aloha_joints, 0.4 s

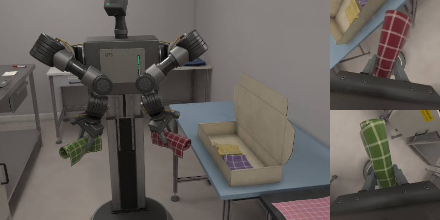R joints 108 7 -126 109 -72 25 47, 406 -182 176, -28 -33 -90, -62 -65 43, 45. L joints 108 5 -126 108 -71 26 49, 408 174 176, -28 34 -90, 65 -63 -44, 45. Torso joints 789. Base. Camera 1718 -25 776, -93 13 -34, 14 99 -1
[1.881, 0.094, -2.198, 1.885, -1.242, 0.455, 0.859, 0.41, 1.878, 0.120, -2.194, 1.906, -1.249, 0.442, 0.821, 0.41, 0.789, 0.000, 0.000, 0.000]

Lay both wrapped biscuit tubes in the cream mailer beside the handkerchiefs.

[1.881, 0.093, -2.198, 1.885, -1.243, 0.456, 0.859, 0.36, 1.879, 0.120, -2.194, 1.905, -1.249, 0.443, 0.820, 0.37, 0.789, 0.015, 0.000, 0.000]
